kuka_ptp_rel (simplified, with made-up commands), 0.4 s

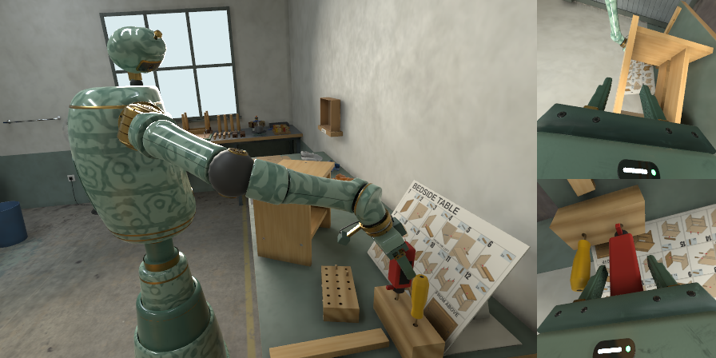R joints 67 63 -82 61 91 -49 31, 562 -573 996, 48 -13 -87, 26 97 0, 70. L joints 15 43 -34 105 146 -52 14, 398 87 1090, 18 -98 0, 0 0 -100, 50. Torso joints 459. Base. Camera 73 -1051 1443, 31 89 -32, 93 -35 -7

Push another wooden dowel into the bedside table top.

R: PTP_REL {A1 4.27, A2 10.92, A3 1.31, A4 18.68, A5 0.26, A6 -10.98, A7 15.06}
L: PTP_REL {A1 0.16, A2 -0.11, A3 -0.06, A4 -0.27, A5 0.06, A6 -0.14, A7 0.05}
